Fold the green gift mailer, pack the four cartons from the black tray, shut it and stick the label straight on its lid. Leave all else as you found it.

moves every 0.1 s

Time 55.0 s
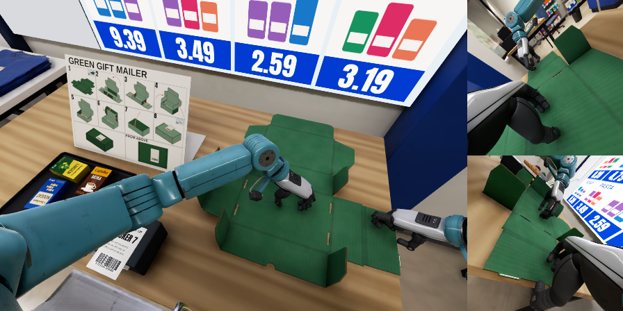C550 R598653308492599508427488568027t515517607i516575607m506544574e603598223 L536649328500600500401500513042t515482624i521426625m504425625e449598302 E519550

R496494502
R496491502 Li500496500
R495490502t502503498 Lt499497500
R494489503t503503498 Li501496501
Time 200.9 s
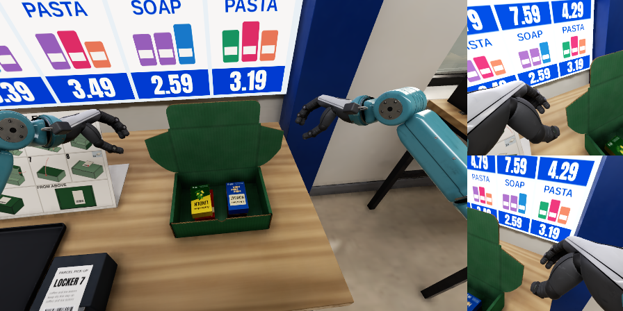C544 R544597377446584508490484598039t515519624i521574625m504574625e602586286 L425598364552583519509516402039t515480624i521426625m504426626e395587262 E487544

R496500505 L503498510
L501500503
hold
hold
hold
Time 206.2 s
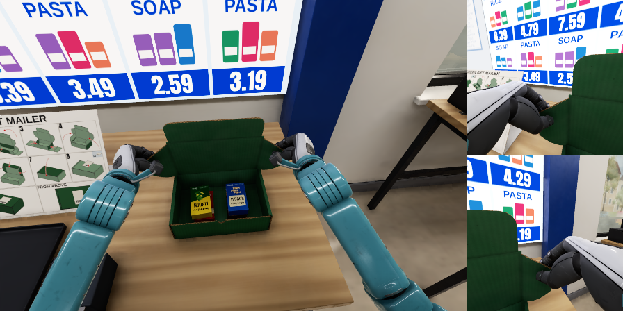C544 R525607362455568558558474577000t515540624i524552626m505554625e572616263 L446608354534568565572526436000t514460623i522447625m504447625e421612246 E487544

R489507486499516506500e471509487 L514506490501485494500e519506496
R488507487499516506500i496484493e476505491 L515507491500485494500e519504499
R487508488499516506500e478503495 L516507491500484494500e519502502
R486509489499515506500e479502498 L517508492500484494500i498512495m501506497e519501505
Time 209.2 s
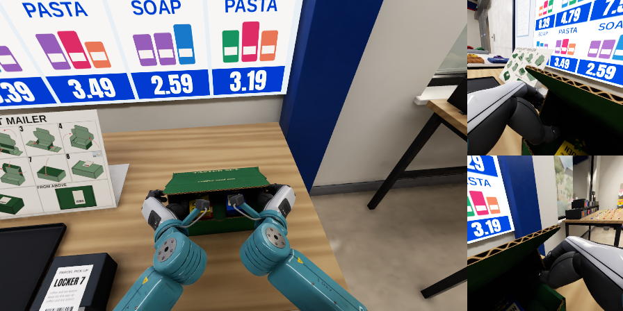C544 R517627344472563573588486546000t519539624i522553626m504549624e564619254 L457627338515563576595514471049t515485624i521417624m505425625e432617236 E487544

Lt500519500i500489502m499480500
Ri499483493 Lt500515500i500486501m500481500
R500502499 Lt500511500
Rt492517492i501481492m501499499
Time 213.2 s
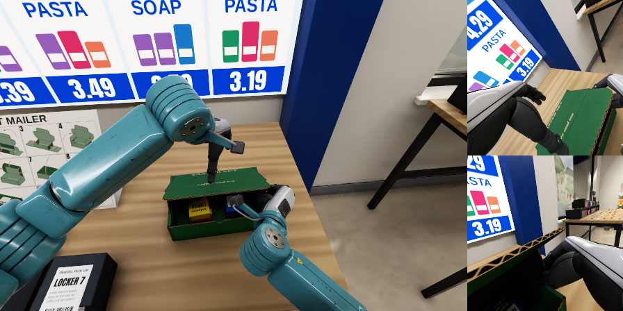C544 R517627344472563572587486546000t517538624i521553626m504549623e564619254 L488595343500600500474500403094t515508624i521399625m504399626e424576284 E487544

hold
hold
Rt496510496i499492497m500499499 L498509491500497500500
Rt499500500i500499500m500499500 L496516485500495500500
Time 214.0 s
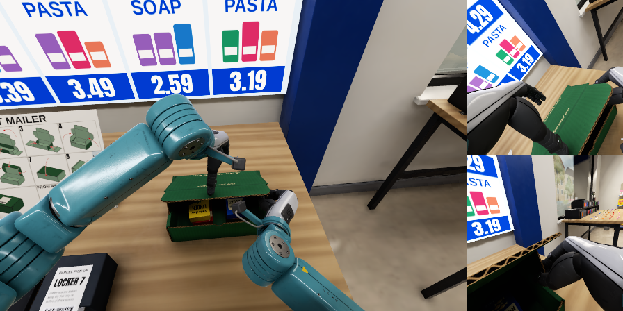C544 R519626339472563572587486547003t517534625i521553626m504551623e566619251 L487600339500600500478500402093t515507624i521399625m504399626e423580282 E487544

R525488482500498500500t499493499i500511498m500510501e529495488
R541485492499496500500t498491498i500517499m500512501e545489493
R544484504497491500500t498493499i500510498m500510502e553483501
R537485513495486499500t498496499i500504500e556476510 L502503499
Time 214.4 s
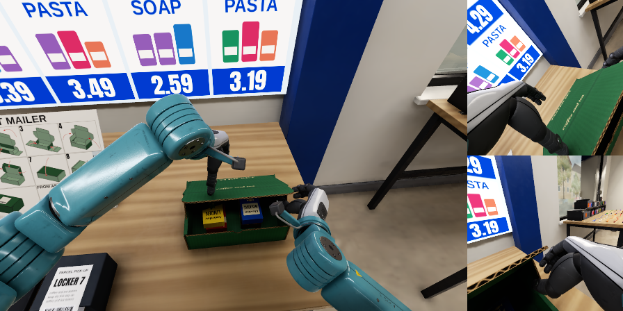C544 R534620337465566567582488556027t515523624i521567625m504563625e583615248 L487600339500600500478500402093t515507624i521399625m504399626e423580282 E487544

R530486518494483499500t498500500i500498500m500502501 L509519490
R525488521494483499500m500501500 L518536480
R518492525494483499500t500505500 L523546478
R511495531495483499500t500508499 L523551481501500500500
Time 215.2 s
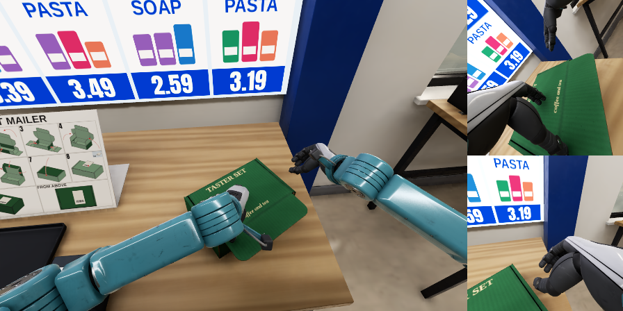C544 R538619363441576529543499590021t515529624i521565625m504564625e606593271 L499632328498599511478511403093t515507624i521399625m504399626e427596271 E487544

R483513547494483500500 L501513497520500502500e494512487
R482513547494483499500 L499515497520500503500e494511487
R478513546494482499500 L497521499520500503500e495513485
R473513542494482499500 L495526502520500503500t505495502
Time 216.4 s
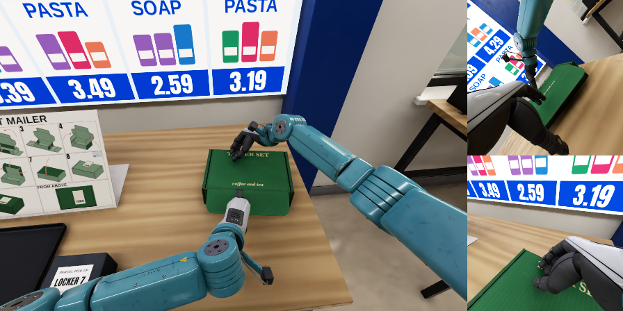C544 R497633387440578481488515598016t515529625i521565625m505556619e562585308 L499634328496594535478533408092t516506624i521399625m504399626e425602265 E487544

R489529484m499509505 L502485486487501499500t499502500
R490531482m499511507 L503485480493501499500t499501500
Rm499513509 L501490484
Rm498515511 L500495493
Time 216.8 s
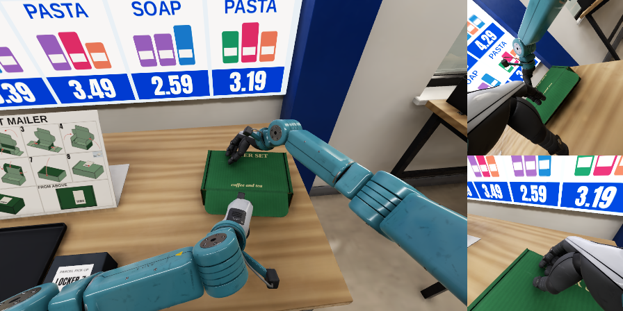C544 R494634386440578483488513598015t515529625i521564625m505553616e562587308 L500629321497596526477525406093t515507624i521399625m504399625e425601267 E487544

R502501505500501500500m498519512 L499504506
Rm498521513
Rm498522511
R501507498m498523509
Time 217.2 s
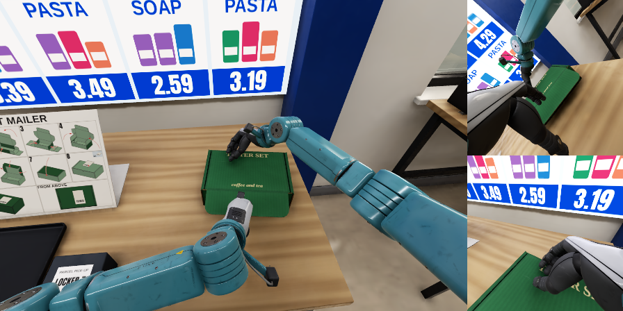C544 R495632386440578484488512599017t515529625i521564625m504559623e562586307 L500630322497596526478525406093t515507624i521399625m504399625e425601267 E487544

Rm498524509
R501508499m498524508
R501507499m498525507
Rm499525507
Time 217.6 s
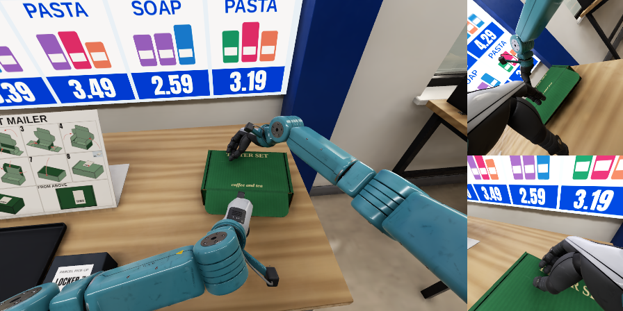C544 R495631386439578484488512599019t515529625i521564625m504563626e563586307 L500630322497596526478525406093t515507624i521399625m504399625e425601267 E487544

R501507499m499524506
Rm499524505
R502507499
R502507499
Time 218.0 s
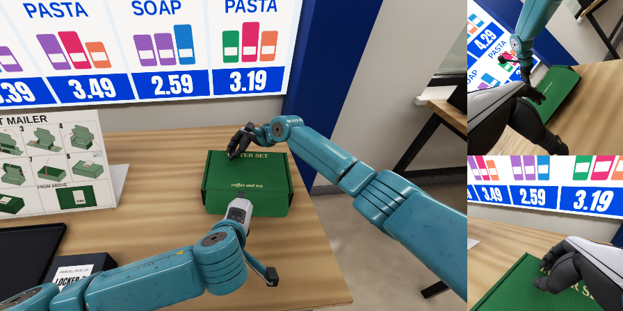C544 R495630386439578484488512599023t515529625i521564625m504570628e564586307 L500630322497596526478525406093t515507624i521399625m504399626e425601267 E487544

R502506499499500499500m498516502
R502506499m498514502
R502505499m498511502
R505500500498501499500m498508501
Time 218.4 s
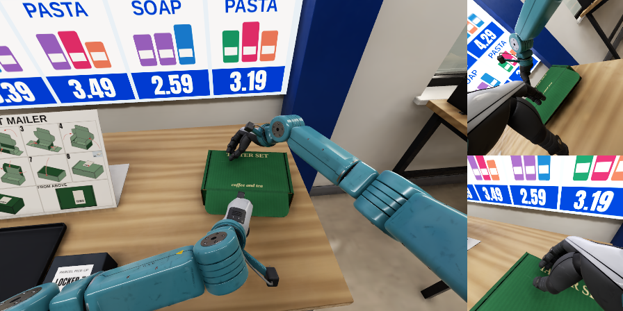C544 R495630385440578483488512599025t515529625i521564625m504574628e564586307 L500630322497596526478525406093t515507624i521399625m504399626e425601266 E487544

R509492502496501499500m499506501
R512485503496501499500m499501500
R512481503496501499500m501491498
R508486501497501499500m501487497
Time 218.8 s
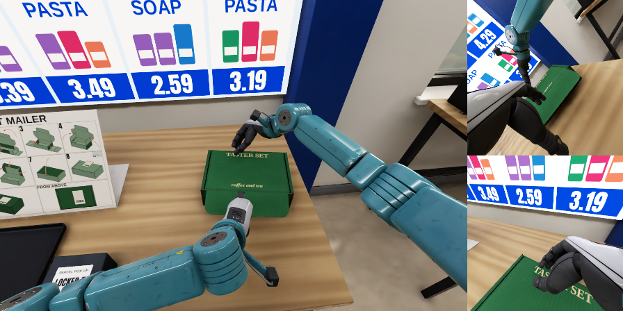C544 R499624386441578480490518598025t515529625i521564625m503574628e567583308 L500630322497596526478525406093t515507624i521399625m504399626e425601266 E487544

Rm501489497 L500500500
hold
hold
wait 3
R501501501
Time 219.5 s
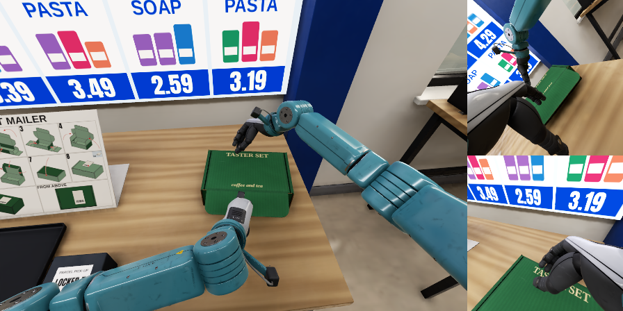C544 R500623386441578480490518598021t515529625i521564625m504565626e567583308 L500630322497596526478525406093t515507624i521399625m504399625e425600266 E487544

hold
hold
hold
B506499493
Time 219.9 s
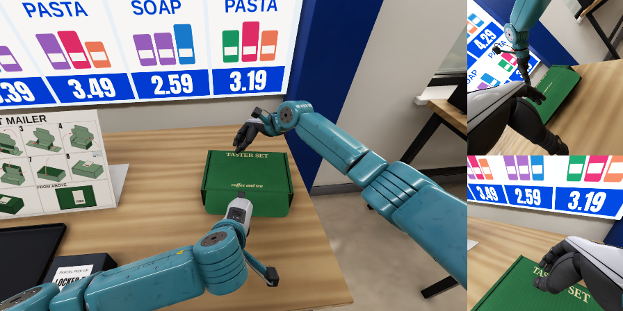C544 R500623386441578480490518598021t515529625i521564625m504565626e567583309 L500630322497596526478525406093t515507624i521399625m504399625e425601266 E487544

B520497480
B534494465
B542493457
B541493458
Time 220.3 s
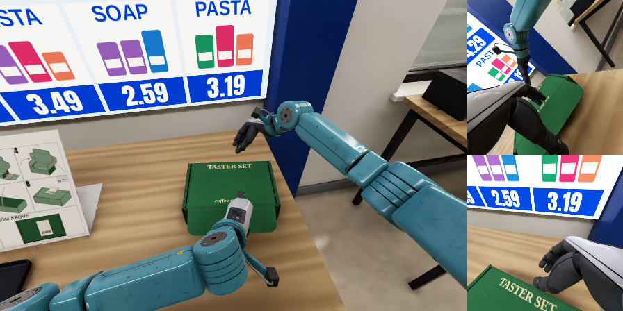C544 R500624386441578480490518598021t515529625i521564625m504565626e566583306 L500630322497596526478525406093t515507624i521399625m504399625e425600262 E487544

B531495469
B515498485
hold
hold
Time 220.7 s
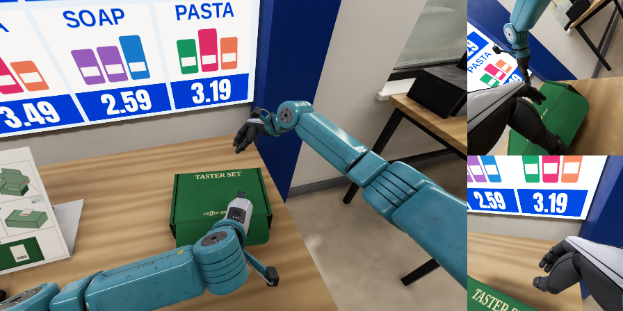C544 R500623386441578479490518598021t515529625i521564625m504565626e567583309 L500630322497596526478525406093t515507624i521399625m504399625e425600267 E487544

hold
hold
hold
hold
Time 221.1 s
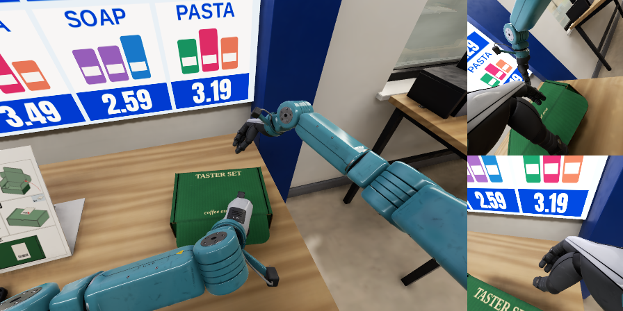C544 R500623386441578480490518598021t515529625i521564625m504565626e567583308 L500630322497596526478525406093t515507624i521399625m504399626e425601266 E487544

hold
hold
R498521499 L501507497508501501500
R496540498501501501500 L503514494515501502500
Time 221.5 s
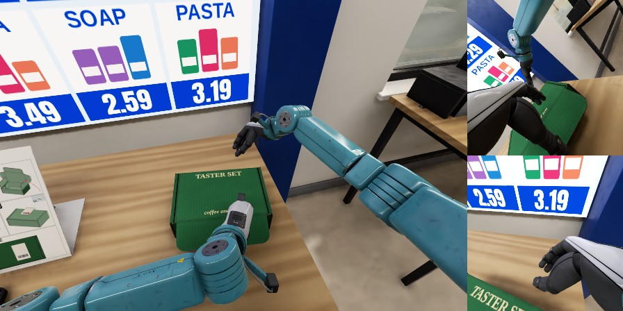C544 R499630386441578480490518598021t515529625i521564625m504565626e566584308 L500632321496594534476532408093t515507624i521399625m504399625e425601265 E487544

R495539495 L503518493518502502500
R496526493 L503516494518502502500
R496517492 L502511501517501502500
R496511493 L501505508515501501500e501502498
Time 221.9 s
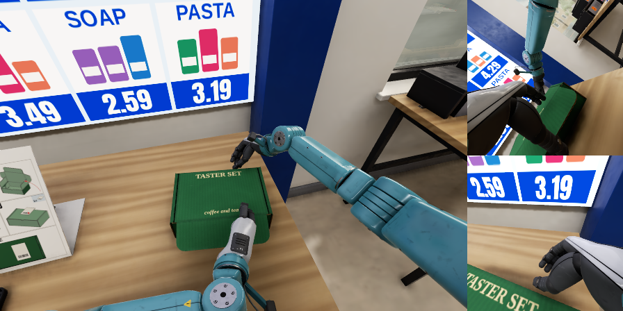C544 R498640383440578481491517598021t515529625i521564625m504565626e563589305 L501637321494582557474553420093t515507624i521399625m504399625e425606259 E487544

R497506496 L500497509511501501500
L499489507507500501500
R500500499t500499500 L499484503503500500500
L500481501501500500500
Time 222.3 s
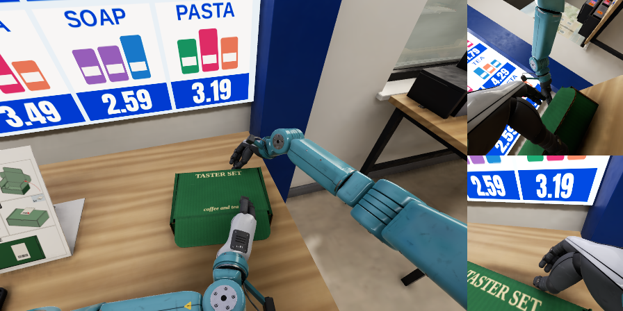C544 R497641382440578481491517598019t515530624i521564625m504565626e563590304 L501632324494577564473560425094t515508624i521399625m504399626e424605260 E487544

L500480499
Rt500498500 L500480499e498495506
L500480499e498494507
Rt500498500 L500482498499500500500
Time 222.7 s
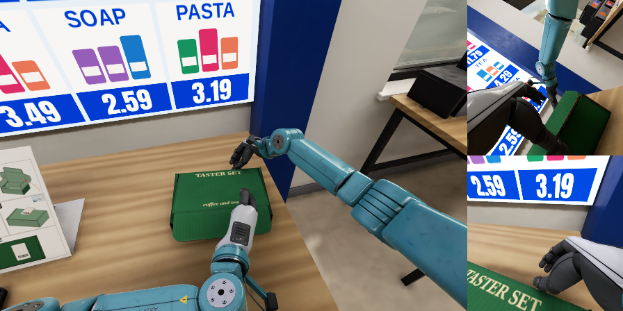C544 R497641382440578481491517598020t515530624i521564625m504565626e563590304 L501623323494577564473560425094t515508624i521399625m504399625e424603262 E487544

Rt500498500 L501491497493500499500
L500501496487500499500
Rt500498500 L500506496484500499500
L501508496485500498500
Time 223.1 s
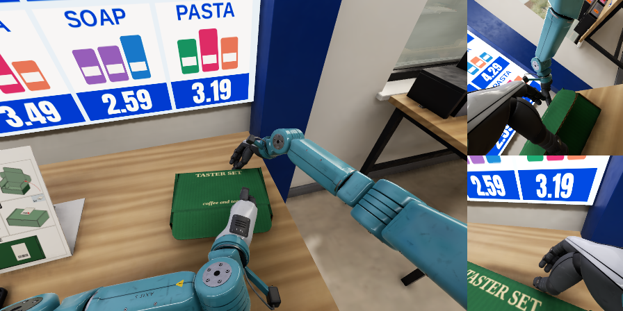C544 R497641382440578481491517598021t515529624i521564625m504565626e563590304 L501624321495588548474545415094t515508624i521399625m504399626e424603263 E487544

L501506497490500499500
L500503498495500500500
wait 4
Rt501499501
R499500499
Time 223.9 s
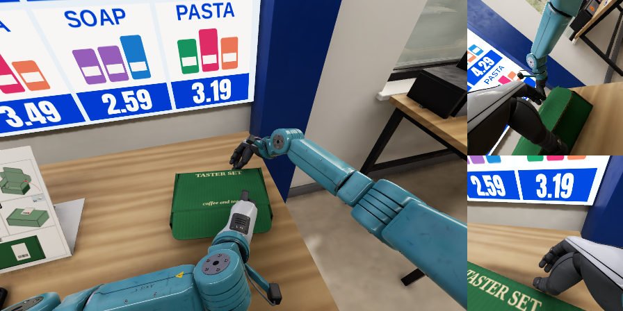C544 R497641382440578481491517598021t515528624i521564625m504565626e563590304 L501625320496591542474539412094t515508624i521399625m504399626e425603264 E487544

hold
hold
hold
R501500498 L500499500495500499500e500496505
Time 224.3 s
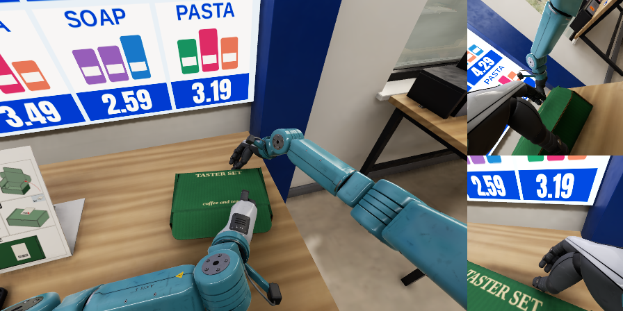C544 R497641382440578481491517598021t516529625i521564625m504565626e563590304 L501626320496591541474539412094t515508624i521399625m504399626e425603264 E487544

R501500497 L500497500489500499500
R501500496t500499500 L500495499487501499500
R501500495t499499499 L500496500488501499500
R500500495 L500498503493500499500
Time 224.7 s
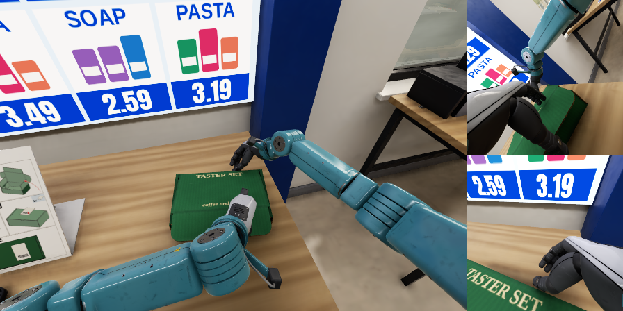C544 R497641380440578481491517598020t516530624i521564625m504565626e565591303 L501624320498597525474523406094t515508624i521399625m504399626e426600267 E487544

R500500496 L500500507
L499498508505500500500
L499496509511500501500
L499498512512500501500
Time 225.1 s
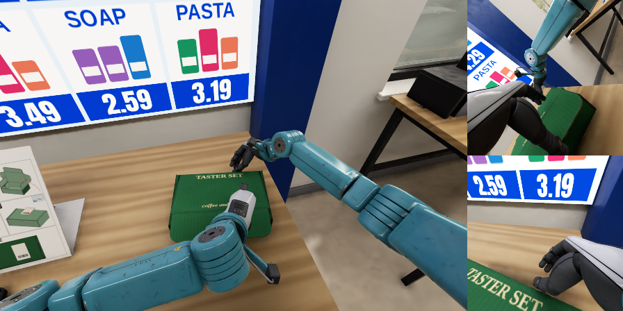C544 R497641380440578481491517598020t515529624i521564625m504565626e566591303 L501623324497594533474532409096t516511623i521399625m504399625e426600267 E487544

Rt500499501 L498501515510500501500
L498503516506500501500t499495502
Rt500496501 L498503516504500500500t498492502e498496504
Rt499494501 L498502515510500501500t498489503e497498501
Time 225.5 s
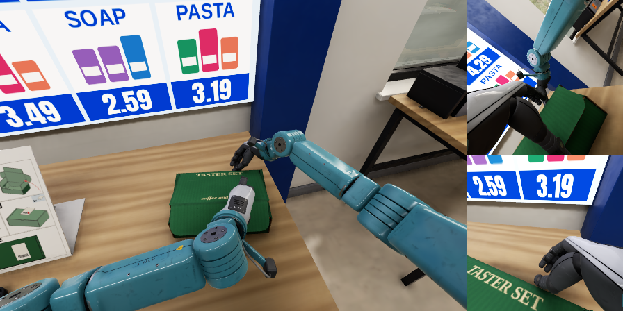C544 R498641380440578481491517598016t515533624i521564625m504565626e566591303 L500624330496591542473539412096t516517621i521399625m504399625e425599267 E487544

Rt499493501 L498500513517500502500t498485504e497502496
Rt499492502 L498500511520500502500t498484505e497505494
Rt499491502 L498500511518500501500t498486504
Rt500491501 L498503514504500500500t499488502
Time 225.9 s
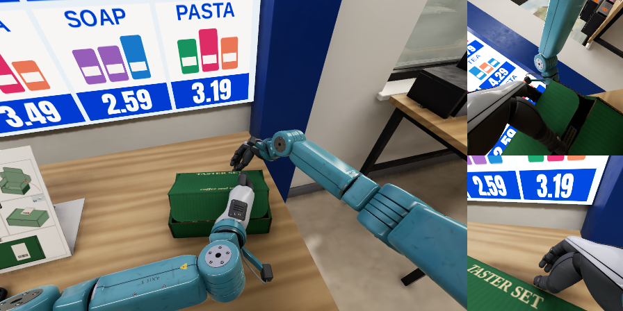C544 R498641380440578481491517598019t515531625i521564625m504565626e566591303 L500624335494579562472558423091t514505625i521399625m504399626e425601266 E487544

Rt500491501 L498505517490500499500
L498505517486500499500
L498506514486500499500t500497500
L499507511485500498500t500498500i500502501
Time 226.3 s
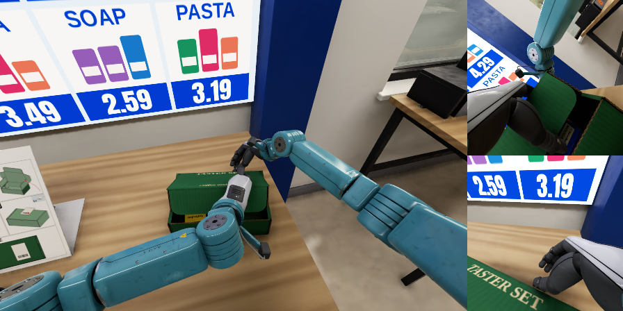C544 R498641380440578481491517598021t515528625i521564625m504565626e566591303 L499626340496589545474542413091t515503624i521396624m504399625e426598269 E487544

L499507508485500498500t499498501
L499507505486500499500t499498501i501506502e502489510
Rt501494500 L499508503486501499500t499497501i501508502
L499509502486501499500i501510503
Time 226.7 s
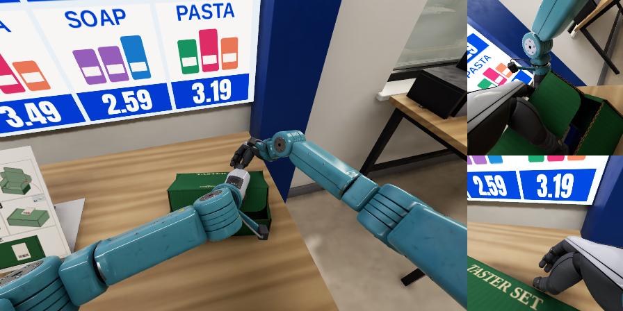C544 R498641380440578481491517598021t515529624i521564625m504565626e566591303 L499628342499596528474527407096t516508624i521393624m504396625e427594273 E487544

L499510501486500500500i501511503m500504500
L499509501487500501500i501511503m500504501
Rt500494501 L498506501490500501500m500501500
L498505500m500499500
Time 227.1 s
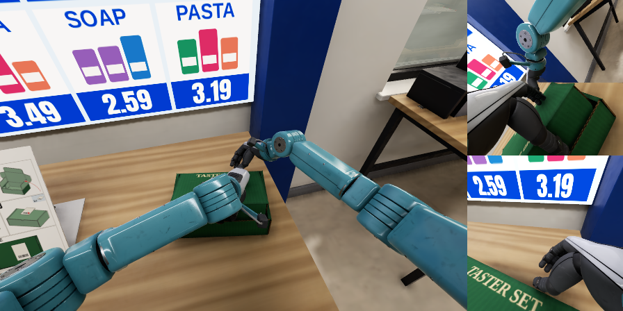C544 R498641380440578481491517598021t515529624i521564625m504565626e566591303 L499630342499599515474515405094t516508624i522399625m504399625e429592275 E487544

Lt498494502
Rt500495501 L498505500497500501500t497493502
hold
Li500507502
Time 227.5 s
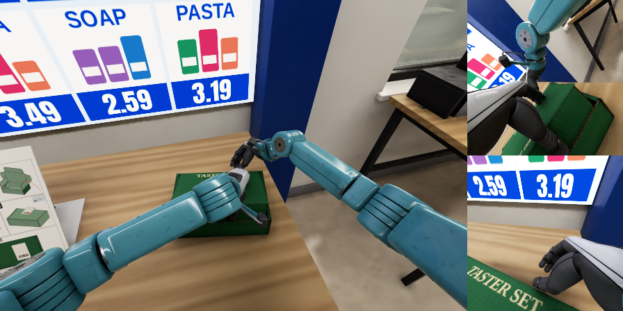C544 R498641380440578481491517598021t515529624i521564625m504565626e566591303 L499630341500599515474514404096t516510624i521398625m504399625e429592275 E487544

L498504500499500501500t497494501i500504501m500497500
L497497493504502501500t497497501i500502501m500495500
L495489483509504502500
L490483474t498500500i499500500
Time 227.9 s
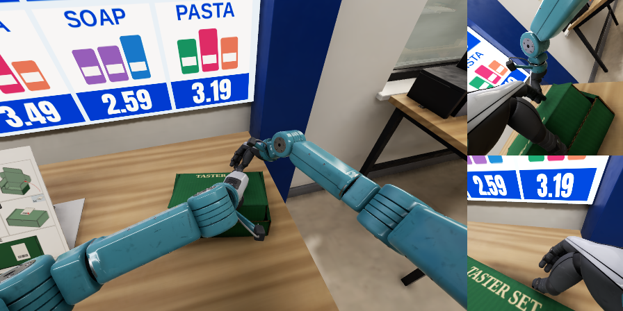C544 R497641380440578480491518598024t515525625i521564625m504565626e566591303 L498626336499597524471522407095t513507624i521399626m504394625e425593273 E487544

Rt501498500 L485482470498502500500t501504499i500496499
Rt501500500 L482484471493501500500t502505499i500495498e477496497
L482489472490501500500t502504499
Rt500501500 L488502478490500500500
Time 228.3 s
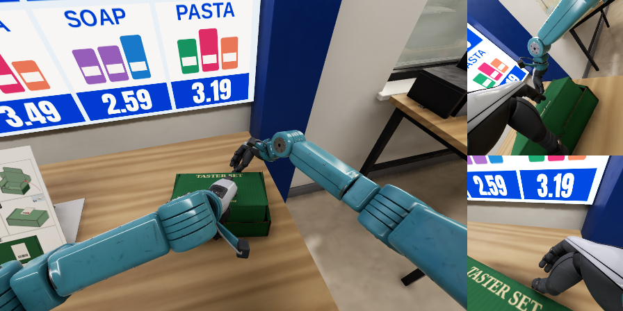C544 R497641379440578481491517598024t516525625i521564625m504565626e566591303 L491621324500599514469514406096t515511623i521398626m504394625e416593271 E487544

Rt500502500 L495515486491500500500
Rt500503500 L500521491492500500500
L500522494492500500500i500496499
L500519496494500500500i500496499
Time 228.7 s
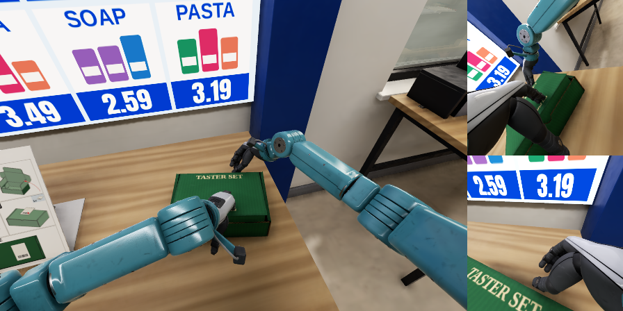C544 R497641379440578481491517598022t516528625i521564625m504565626e566591303 L490629320500600503470503405096t515512623i521396625m504393625e415595268 E487544

L500514497496500500500i501496499
L501511498497500500500
L501508499i501500500
L500507500i500501500m501502501
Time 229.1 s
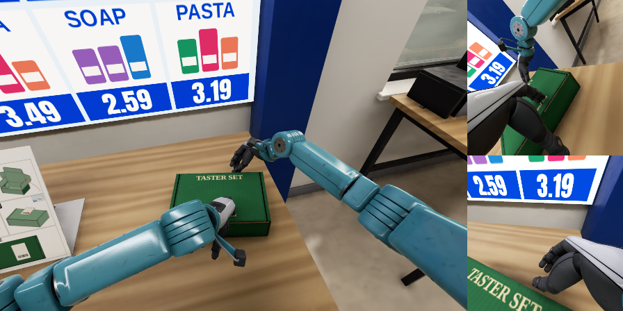C544 R497641380440578481491517598021t516528625i521564625m504565626e566591303 L490633319500600500470500405096t515512623i522395624m503392625e416597267 E487544

L500507500
Lm501503501
L500502500
hold
hold
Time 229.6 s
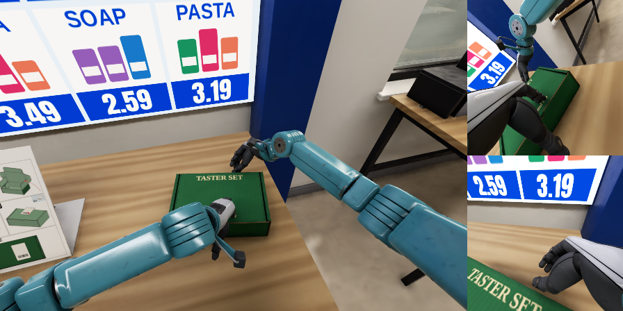C544 R497641380440578481491517598021t516528625i521564625m504565626e566591303 L490634320500600501470501405096t515512623i521399626m504393625e416597267 E487544

R504487501t499495500i500505500m500504500 L500491499t500495501i500502499m500507500
R509472502t499490500i500511500m500510500 L498481499500500500500t500490501i500508499m500512500
R516463498500502500500t499485499i500515500m500515500 L493479496505499499500t500488501i500510500m500512500
R521460492500503500500t500483499i500517500m500517500 L485486492509498498500t500487500i500511500m500512500e480499490
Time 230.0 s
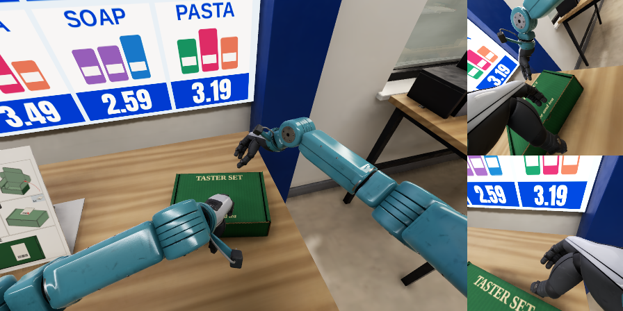C544 R502629379440578482493517598045t515517625i521577625m504578626e572589303 L488628318501600506471506405079t515501625i521408625m504405625e414596267 E487544

R524463485503498498500t500482500i500517500m500517500 L481492489512498498500t500488500i500513500m500512500e474502483
R524469480505492495500t500482500i500518500m500518500 L480495488513498498500t500488500i500511500m500512500
R520479479506488494500t501484500i500516500m500518500e530488494 L480497487513498497500t500488500i500511500m500512500
R515487481507485494500t500485498i500511499m500515499 L479497488513497497500t500489500i500512500m500512500
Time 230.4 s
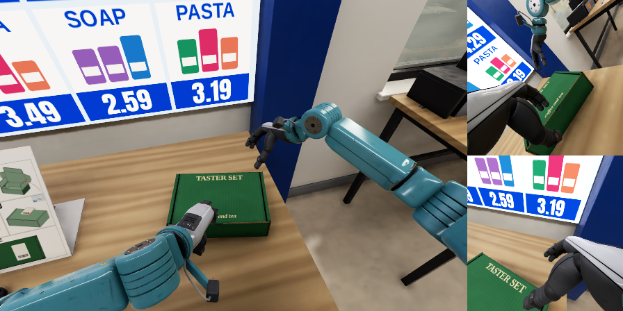C544 R512617371448583482482510598091t515494625i521601626m504600626e586585300 L479625314505597525474525407049t515486625i521422626m504421625e403598258 E487544

R511492482507484494500t500491498i500508498 L479498488514497497500t500490500i500511500m500512500
R510494483507484494500 L480498488514498498500t500491500i500506500m500505500
R510495483507484494500 L480498488513498498500t500497500i500503500m500505500
R510495483507484494500 L480498489513497497500t500497500i500501500
